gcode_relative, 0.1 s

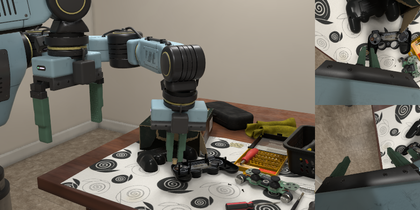R 480 -79 172, 0 0 -100, 0 100 0, 110. L 571 124 59, -12 10 -99, 83 56 -4, 11. Camera 904 -483 364, -51 82 -27, 85 53 0

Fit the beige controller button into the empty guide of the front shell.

T2 G91 G1 X-1.9 Y1.2 Z-1.1 A0.9 B0.4 C4.6 S8.7
